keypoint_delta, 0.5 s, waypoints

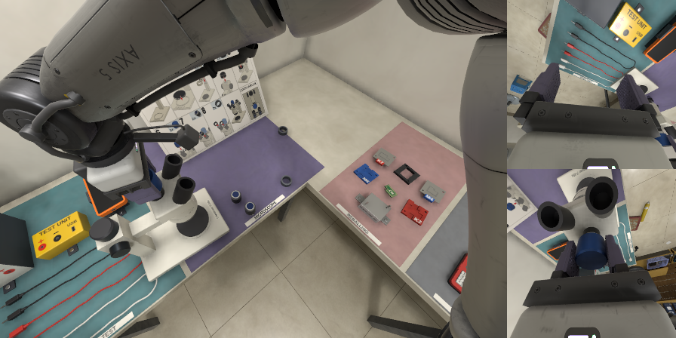R -188 303 159, -1 100 0, 40 0 -92, 43. L -543 322 13, 0 100 0, 52 0 85, 94. Base. Camera 576, 0 85 52, 100 0 0

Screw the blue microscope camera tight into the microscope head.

R500501501449501457552500541 L500500500501500501501500501 B500500500
